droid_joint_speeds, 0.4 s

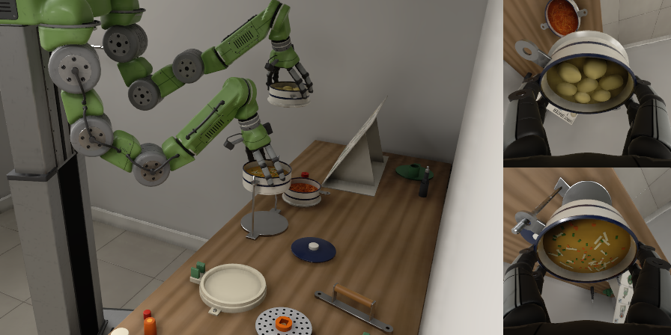R joints -22 7 34 92 119 148 29, 543 -17 185, 33 12 -94, -38 93 -1, 126, tips 19 -75 145, 18 74 145, -18 75 145, -18 -75 145. L joints -4 21 89 18 95 152 72, 606 243 370, 22 31 -93, -79 61 1, 124, tips 19 70 147, 18 -69 148, -18 -69 148, -18 70 147. Torso joints 740. Base. Camera 546 -1272 724, -3 92 -39, 100 5 3

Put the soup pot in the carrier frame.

[0.00, -0.01, -0.50, 0.14, 0.52, -0.72, 0.53, 0.07, 0.000, 0.000, 0.000, 0.000, 0.000, 0.000, 0.000, 0.000, 0.000, 0.000, 0.000, 0.000, 0.00, 0.00, 0.01, 0.00, 0.00, 0.00, 0.00, 0.14, 0.000, 0.000, 0.000, 0.000, 0.000, 0.002, 0.000, 0.000, 0.000, 0.000, 0.000, 0.000, 0.000, 0.000, 0.000, 0.000]
